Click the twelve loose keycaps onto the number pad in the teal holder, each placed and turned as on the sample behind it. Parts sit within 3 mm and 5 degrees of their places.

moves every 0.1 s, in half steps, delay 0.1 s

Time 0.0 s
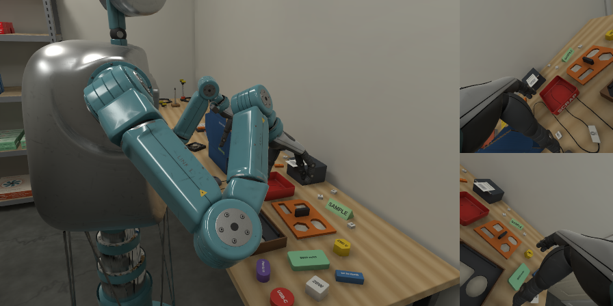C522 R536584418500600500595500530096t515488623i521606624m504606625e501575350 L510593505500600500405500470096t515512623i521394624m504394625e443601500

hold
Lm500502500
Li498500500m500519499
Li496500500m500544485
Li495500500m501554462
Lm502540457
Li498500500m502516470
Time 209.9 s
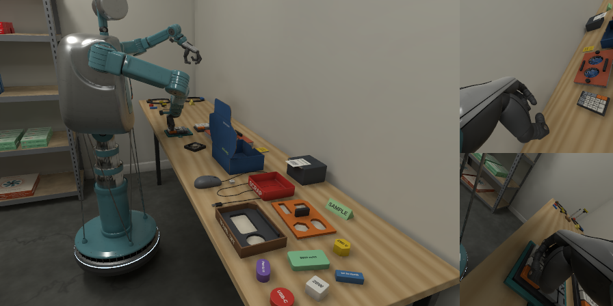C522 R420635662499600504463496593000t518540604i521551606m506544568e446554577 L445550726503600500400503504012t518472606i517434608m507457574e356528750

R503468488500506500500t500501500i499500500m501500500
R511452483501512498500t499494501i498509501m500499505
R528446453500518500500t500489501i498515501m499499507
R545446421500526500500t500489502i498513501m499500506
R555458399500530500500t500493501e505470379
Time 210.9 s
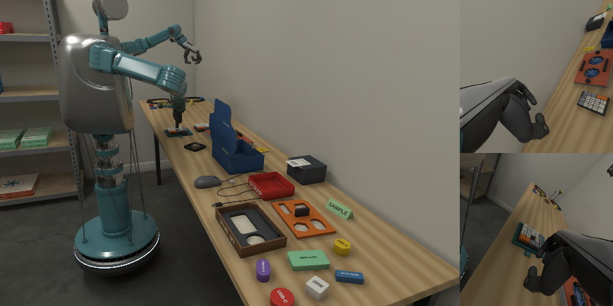C522 R437620627500600504498496600012t518528607i518566608m506543574e445544534 L445550726503600500400503504012t518472606i517434608m507457574e356528750

R506502481
R502500494
hold
hold
hold
Re495514496
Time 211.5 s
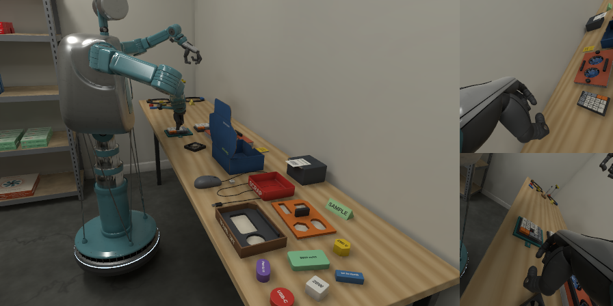C522 R438620624500600503500497600012t518528607i518566608m506543574e444544532 L445550726503600500400503504012t518472606i517434608m507457574e356528750

Re487530488
Re482540486
Re480542485
Re479542487
Re482536491
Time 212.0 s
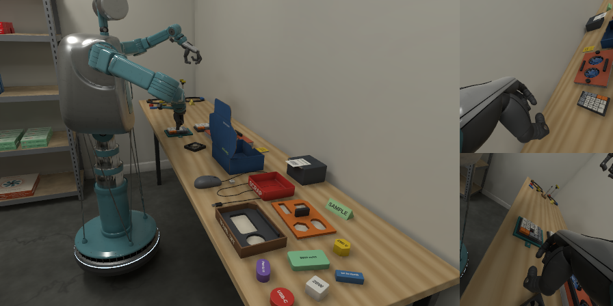C522 R438620624500600503500497600012t518528607i518566608m506543574e439554528 L445550726503600500400503504012t518472606i517434608m507457574e356528750

hold
hold
hold
B500496501
B500486503
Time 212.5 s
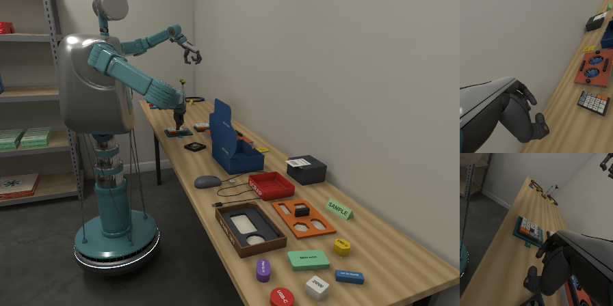C522 R438620624500600503500497600012t518528607i518566608m506543574e438556527 L445550726503600500400503504012t518472606i517434608m507457574e356528750

B501471505
B501458507
B502449509
B502446510
B501449510
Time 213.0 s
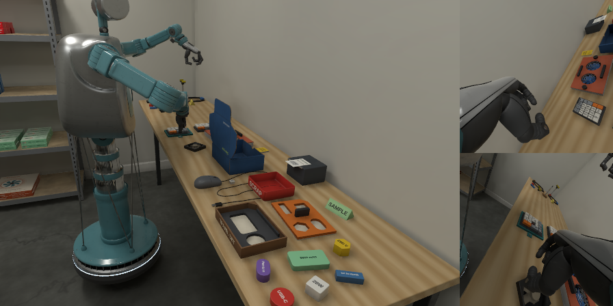C522 R445620607500600503498497600012t518528607i518566608m506543574e449556508 L449550709503600500400503502012t518472606i517434608m507457574e360528728

B501458508
B501471505
B501486502
hold
hold
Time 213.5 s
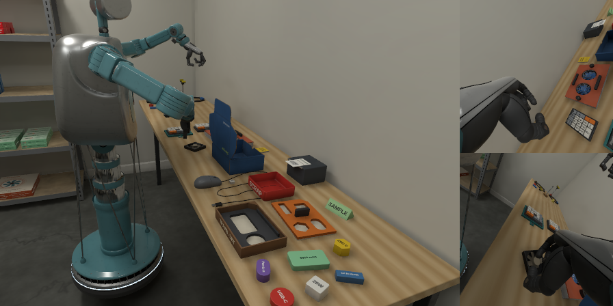C522 R451620592500600504495496600012t518528607i518566608m506543574e456556497 L453550695503600500400503500012t518472606i517434608m507457574e363528715

hold
hold
hold
hold
R503498488501498498500
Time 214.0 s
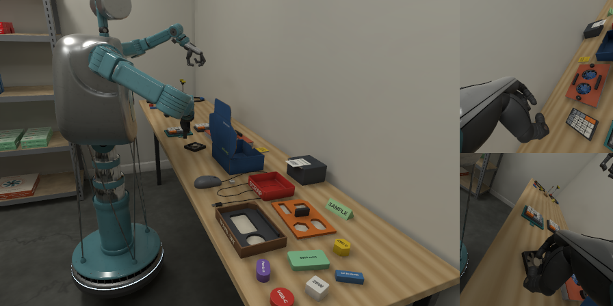C522 R451620593500600503495497600012t518528607i518566608m506543574e455556497 L453550696503600500400503500012t518472606i517434608m507457574e362528716

R508498471500496496500
R517496444500494494500
R524494421501490492500
R530494400501486487500
R535494389502484486500
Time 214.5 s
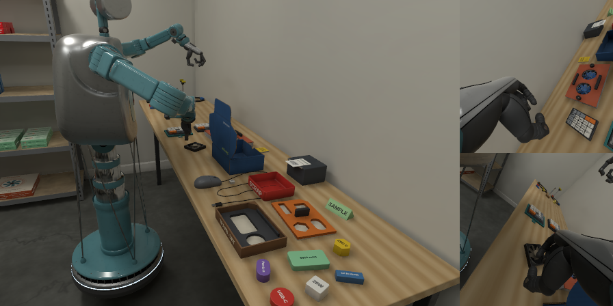C522 R455619579506600504489496599012t518528607i518566608m506543574e449549483 L453550696503600500400503500012t518472606i517434608m507457574e362528716

R539494384502484486500
R544496384502484486500
R547498385502484486500
R549498386502484486500
R552500390503486488500
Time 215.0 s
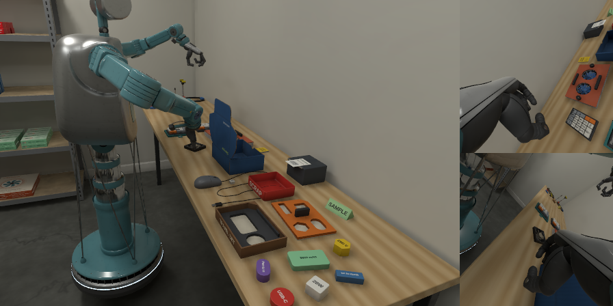C522 R467617549518598508475497597012t518528607i518566608m506543574e433539466 L453550696503600500400503500012t518472606i517434608m507457574e362528716

R558502392502488490500
R565504395501490492500
R573506402503492493500
R584514416502492494500
R592524434500492494500e548526535
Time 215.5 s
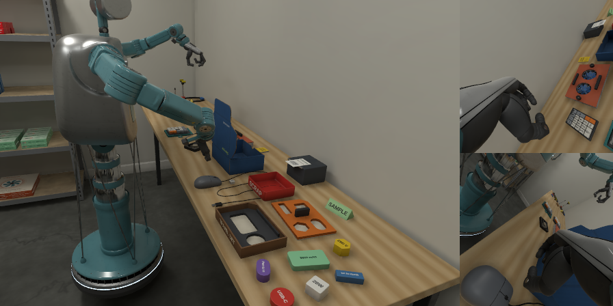C522 R485618521525596513466496594012t518528607i518566608m506543574e431539465 L453550696503600500400503500012t518472606i517434608m507457574e362528716

R592538466500494494500e562536549
R580546496500496494500
R551544512500496496500
R526530515
R508518508
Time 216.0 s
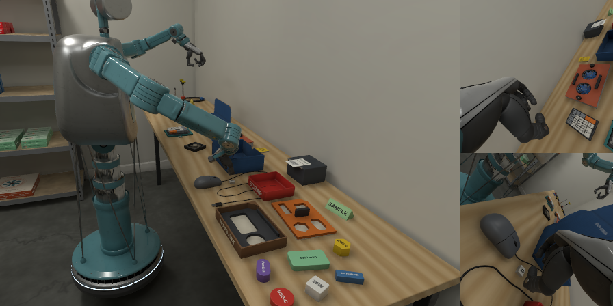C522 R504628516528595516461496592012t518528607i518566608m506543574e444548477 L453550696503600500400503500012t518472606i517434608m507457574e363529716

R501508503
hold
hold
hold
R504516500
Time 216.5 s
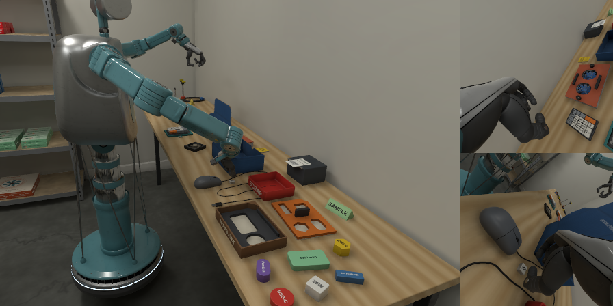C522 R505630517529595516461496592012t518528607i518566608m506543574e444549477 L453550696503600500400503500012t518472606i517434608m507457574e363529716

R511532500
R512538503500498500500
R511532505
R507526505
R506518502
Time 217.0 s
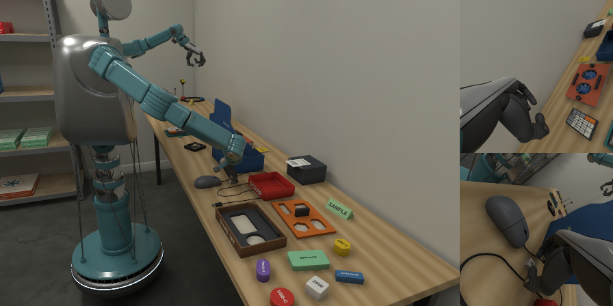C522 R507638518528595516460496592012t518528607i518566608m506543574e448555484 L453550696503600500400503500012t518472606i517434608m507457574e363529716

hold
R502504501t500503500i500497500
Rt500505500i501495500
R502504501i501495500e496510505
Rt500503500i501495500
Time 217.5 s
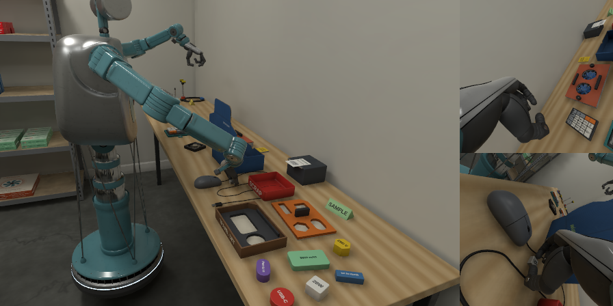C522 R508639518529595516460496592006t518531607i518562608m506543574e448557485 L453550696503600500400503500012t518472606i517434608m507457574e363529716

Rt500499500i500499500
Rt500500498i500498498m500500499
Rt500502497i500496497m500500497
R500500500t500504498i500495498
R500496500m500500497
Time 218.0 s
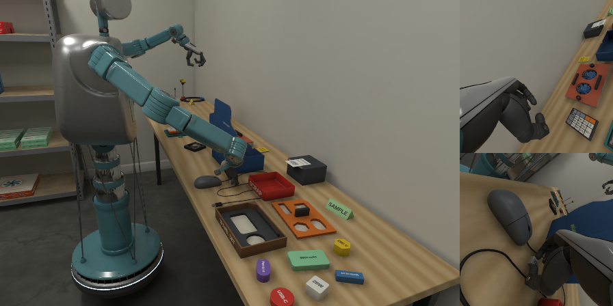C522 R508639518528595516460496592006t518531606i518561608m506544572e448557485 L453550696503600500400503500012t518472606i517434608m507457574e363528716

R498492499t500505498i501494497m500500497
R493482495m500500497
R485466489t500503498i501494497m500500497
R458444487t500502499i501496499m500500497
R430428491t500501499i500497499m500500497
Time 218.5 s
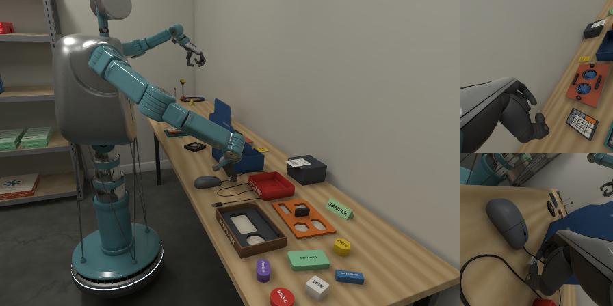C522 R503632516529595516460497592006t518532607i518561608m506544567e443551477 L453550696503600500400503500012t518472606i517434608m507457574e363528716

R410434519m500501498
R404450555t500502498i501496498
R408470586i501497498
R417482602502500501500i501496498
R426490612t500501499
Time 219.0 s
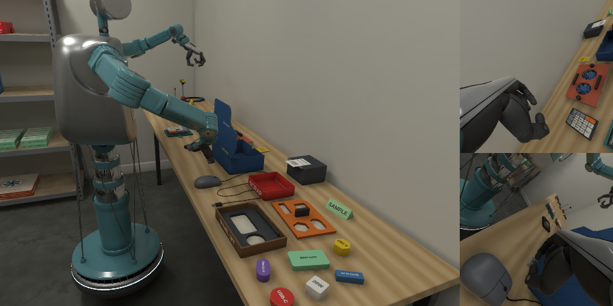C522 R480620531529594515461497592006t518532606i518561608m506545565e431540464 L453550696503600500400503500012t518472606i517434608m507457574e363528716

R435494616i500497498
R442498619m500500501e538518529
R444500620
R448500621
R450502622499502502500
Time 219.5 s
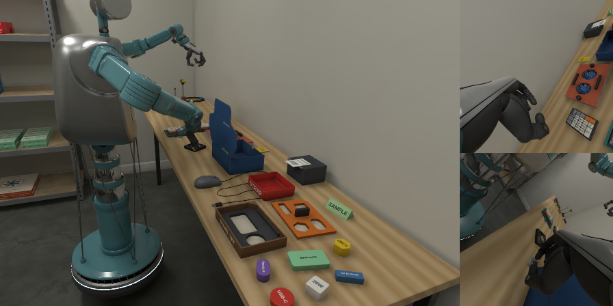C522 R464620563529594516460497592006t518532607i518561608m506545566e440545473 L453550696503600500400503500012t518472606i517434608m507457574e363528716

R453502624
R455504624
R456504622i501496499
R458504623t500502498
R460506624t500503498i501495498m500500499
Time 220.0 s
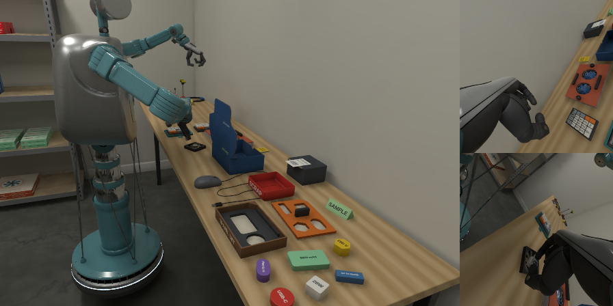C522 R451621596528595515461497592006t518532607i518561608m506545566e453561497 L453550696503600500400503500012t518472606i517434608m507457574e363528716

R462506625m500500498
R462504625t500504498i501494497
R462506625m500500498
R460508624
R462508625503502499500
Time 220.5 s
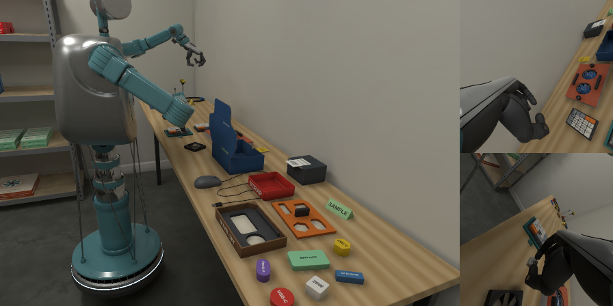C522 R441623629528595515462497592006t518532607i518561608m506545563e454573531 L453550696503600500400503500012t518472606i517434608m507457574e363528716

R462510625e472512625
R464514624
R469520613
R471524596
R480526565
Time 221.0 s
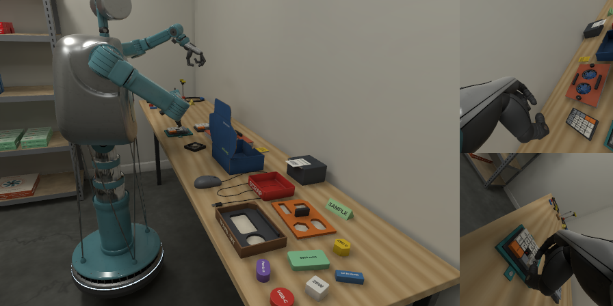C522 R431627660529595515463497593006t518532607i518561608m506545563e443575562 L453550696503600500400503500012t518472606i517434608m507457574e363529716

R490524535
R499518513
R501508503t499502498i500496498
R500502500t499501499i500497499m500500501
Rm500500502
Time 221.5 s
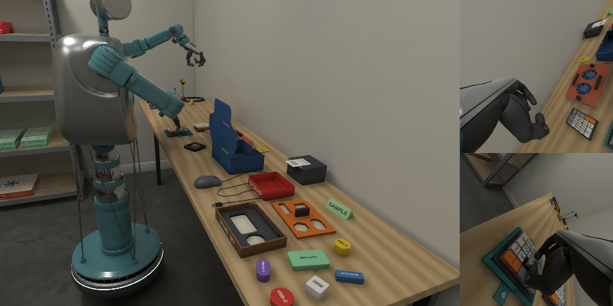C522 R430630665529594515462497593006t518532607i518561608m506545563e439575566 L453550696503600500400503500012t518472606i517434608m507457574e363529716

Ri501497498m500500503
hold
R500502500
R500506500498502504500
R498510499497504507500
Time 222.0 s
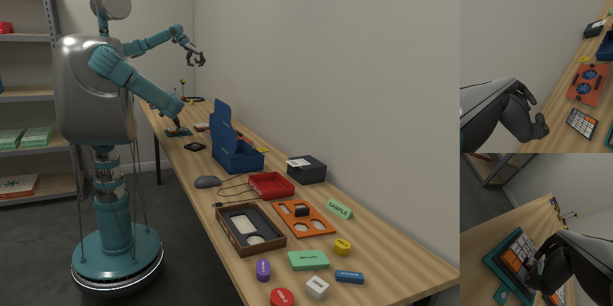C522 R430631665528595515463496593006t517531607i518561608m506545566e439575566 L453550696503600500400503500012t518472606i517434608m507457574e363529716

R500512500
R500512500
R500510500
R500508500t500501499i500498499
R500508500i500499500
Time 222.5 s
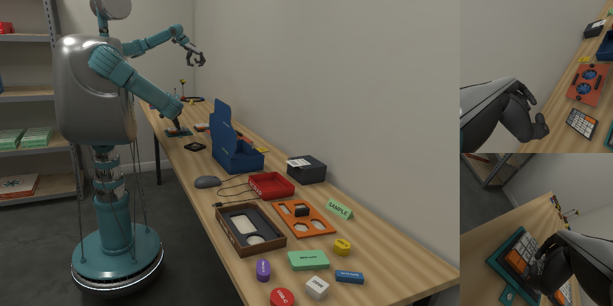C522 R430634665526596514464497593006t517532607i518561608m506545566e438576567 L453550696503600500400503500012t518472606i517434608m507457574e363529716

Rt500499500i500501500
Rt500498500i500501500
Rt500497500i500502500
R500494500t500497500i500503500
R500488500t500502500i499500500m500499508
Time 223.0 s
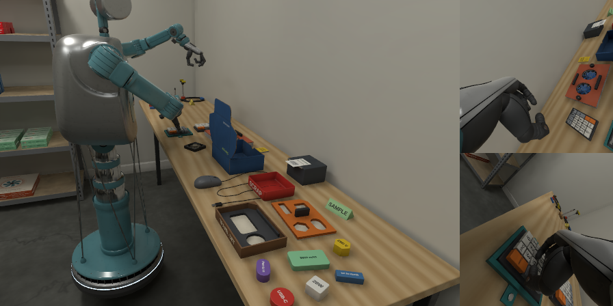C522 R430634665526596514464497593010t517529606i518563608m506545566e438576567 L453550696503600500400503500012t518472606i517434608m507457574e363529716

R500490500502500496500i500497499
R500496500502500494500t500505499i500495499m500500503
R500500500502500496500t501500500i500500501m500500502
Rt500502500i500499500m500500501
Rt500500501i500502501m500500502
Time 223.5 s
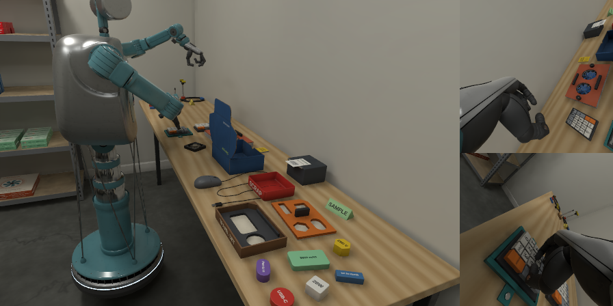C522 R430632665529595515464496593004t518533606i518561608m506543573e438576566 L453550696503600500400503500012t518472606i517434608m507457574e363529716

Ri500501500
Rt500496500i500504500
R502500501500498500500
R502502501500496500500
R502504501
R500506500
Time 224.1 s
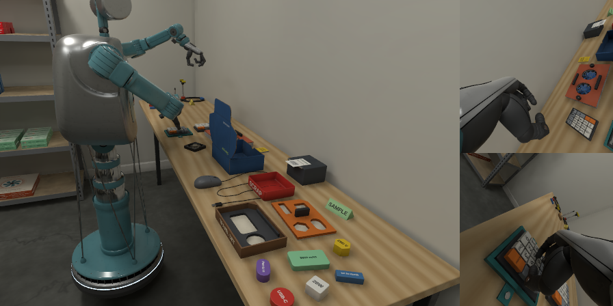C522 R430633665528595515462496593010t518529606i518565608m506543574e439576566 L453550696503600500400503500012t518472606i517434608m507457574e363529716

R499506502
R500506500
R500506500
R500508500
Ri499501500
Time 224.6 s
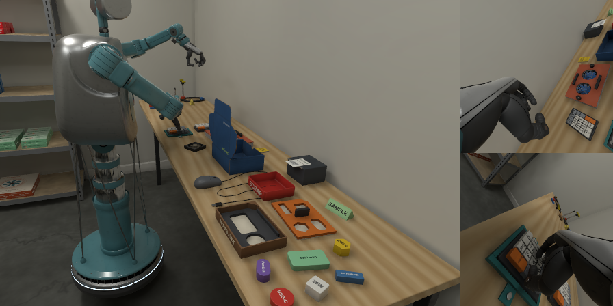C522 R430634665528595516462496593010t518529606i518564607m506543574e438576566 L453550696503600500400503500012t518472606i517434608m507457574e363529716

Rt500499501
Rt500502501i500498501
Rt500504501i500496501
Ri500495500
Rt501503500i501495500
Rt501498500i501495500
Rt501498500i500499500
